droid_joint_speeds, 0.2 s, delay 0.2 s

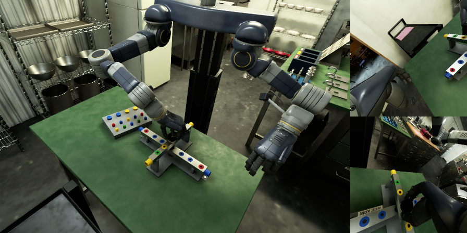R joints 13 77 -87 78 109 -74 -67, 396 64 974, 1 0 -100, -60 80 -1, 30, tips 15 24 124, 24 68 125, 6 69 125, -10 40 61, -21 40 55. L joints 87 68 -67 104 80 -80 -11, 442 377 1059, 0 -1 -100, -94 35 -1, 37, tips 15 -21 125, 23 -72 125, 6 -73 125, -10 -40 66, -21 -39 60. Torso joints 626. Base. Camera 881 301 1527, -69 -33 -64, -48 88 6

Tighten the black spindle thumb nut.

[0.26, 0.23, -0.38, 0.67, -0.96, 0.82, 2.14, 0.85, 0.000, 0.000, 0.000, 0.000, 0.000, -0.005, 0.000, 0.000, 0.000, 0.000, 0.004, -0.008, -0.002, 0.004, -0.006, 0.00, 0.00, 0.00, 0.00, 0.00, 0.00, 0.00, 0.62, 0.000, 0.000, 0.000, 0.000, 0.000, 0.000, 0.000, 0.000, 0.000, 0.000, 0.000, 0.000, 0.000, 0.000, 0.000, 0.002, 0.000, 0.000, 0.00]
